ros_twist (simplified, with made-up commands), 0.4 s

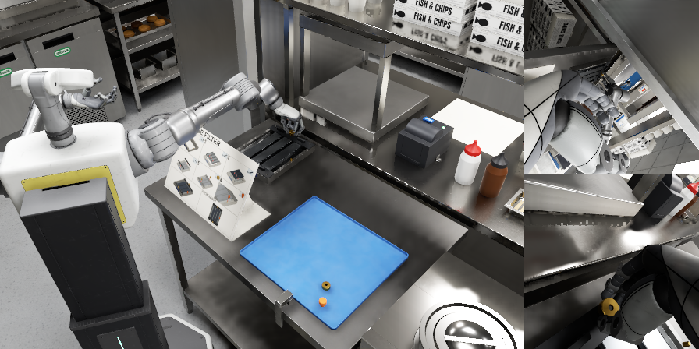R 570 -780 923, 0 0 -100, -48 -88 0, 19, tips 16 33 134, 26 68 135, 7 69 135, -11 47 60. L 701 -58 1210, -7 -78 62, 2 63 78, 50, tips 13 -17 134, 26 -84 135, 7 -84 135, -11 -44 71. Base. Camera -1048 -313 2113, 75 -15 -65, -23 -97 -5

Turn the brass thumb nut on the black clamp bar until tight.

right_twist: {linear: {x: 0.000, y: 0.003, z: -0.002}, angular: {x: 0.01, y: -0.01, z: -0.23}}
right_gripper: {position: 0.004}
right_thumb: {thumb_x: 0.000, thumb_y: -0.002, thumb_z: 0.000}
right_index: {index_x: -0.001, index_y: 0.002, index_z: 0.000}
right_middle: {middle_x: 0.001, middle_y: 0.001, middle_z: 0.001}
right_ring: {ring_x: 0.000, ring_y: 0.000, ring_z: 0.000}
left_twist: {linear: {x: -0.001, y: -0.001, z: 0.001}, angular: {x: 0.00, y: 0.00, z: 0.00}}
left_gripper: {position: 0.050}
left_thumb: {thumb_x: 0.000, thumb_y: 0.000, thumb_z: 0.000}
left_index: {index_x: 0.000, index_y: 0.000, index_z: 0.000}
left_middle: {middle_x: 0.000, middle_y: 0.000, middle_z: 0.000}
left_ring: {ring_x: 0.000, ring_y: 0.000, ring_z: 0.000}
cmd_vel: {linear: {x: 0.000, y: 0.000}, angular: {z: 0.000}}
